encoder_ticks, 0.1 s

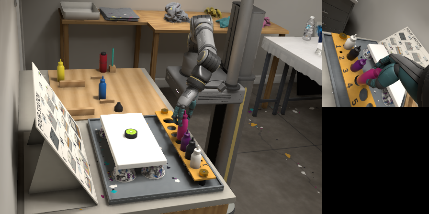R joints -65 53 14 51 -43 55 59, 312 576 126, 0 0 -100, 86 51 0, 25, tips 12 19 104, 17 57 106, 3 56 105. Torso joints 554. Base. Camera 734 1628 741, -27 -85 -45, -96 26 10
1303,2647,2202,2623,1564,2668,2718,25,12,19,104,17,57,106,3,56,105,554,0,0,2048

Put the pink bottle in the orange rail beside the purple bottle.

1302,2645,2199,2630,1561,2660,2725,10,14,40,99,17,42,101,4,50,103,554,0,0,2048
